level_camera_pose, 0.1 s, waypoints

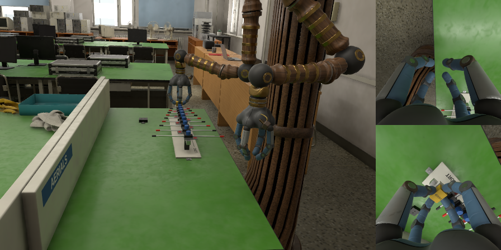R -32 506 1975, 0 100 0, 10 0 -99, 22, tips 0 -21 175, 27 0 178, 0 21 176, -27 0 177. L 250 459 1092, 0 100 0, -63 0 -78, 36, tips 0 28 179, 28 0 179, 0 -28 179, -28 0 179. Base. Camera 624, 1 31 95, 100 -4 0
R492627744500600500510500401022t500500500i500500500m500500500r500500500 L563615523500600500437500422036t500500500i500500500m500500500r500500500 B500500500

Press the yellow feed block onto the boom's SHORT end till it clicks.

R492627744500600500512500401029t500497499i503500500m500504500r497500500 L563615523500600501437501422035t500499499r501500500 B499500500
